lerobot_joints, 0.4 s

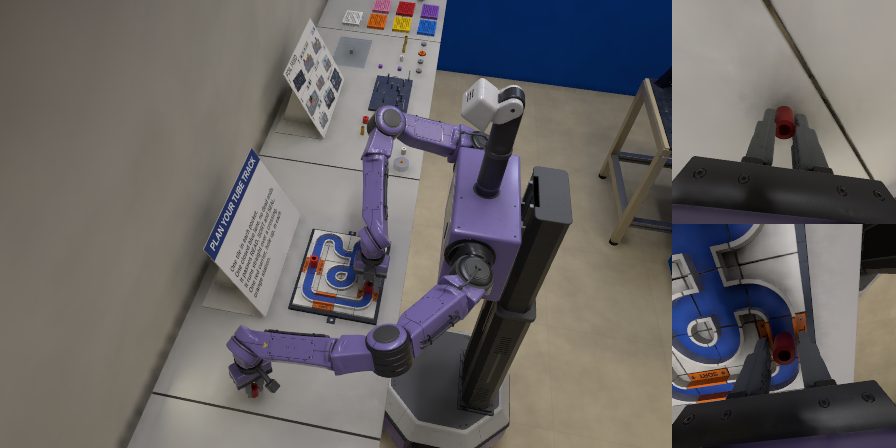R joints 110 -5 68 103 -53 -74 31, 315 110 50, 0 0 -100, -100 -1 0, 34. L joints 103 62 57 71 -52 -86 -15, 551 488 31, 0 0 -100, 70 71 0, 23. Torso joints 698. Base. Camera 237 1170 1425, 12 -68 -73, -98 -20 3
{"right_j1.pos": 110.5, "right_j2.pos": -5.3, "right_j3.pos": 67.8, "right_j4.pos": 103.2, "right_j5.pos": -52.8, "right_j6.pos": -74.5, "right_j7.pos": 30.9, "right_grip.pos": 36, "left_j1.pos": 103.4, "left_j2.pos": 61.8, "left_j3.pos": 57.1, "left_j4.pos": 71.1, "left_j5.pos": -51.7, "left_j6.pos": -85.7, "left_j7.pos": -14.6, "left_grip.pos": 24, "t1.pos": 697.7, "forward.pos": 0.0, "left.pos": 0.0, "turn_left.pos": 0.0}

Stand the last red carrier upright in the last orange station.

{"right_j1.pos": 114.5, "right_j2.pos": -1.6, "right_j3.pos": 71.3, "right_j4.pos": 105.7, "right_j5.pos": -47.5, "right_j6.pos": -78.3, "right_j7.pos": 32.3, "right_grip.pos": 36, "left_j1.pos": 109.0, "left_j2.pos": 63.4, "left_j3.pos": 56.8, "left_j4.pos": 74.9, "left_j5.pos": -50.2, "left_j6.pos": -91.5, "left_j7.pos": -8.3, "left_grip.pos": 0, "t1.pos": 697.3, "forward.pos": 0.0, "left.pos": 0.0, "turn_left.pos": 0.0}
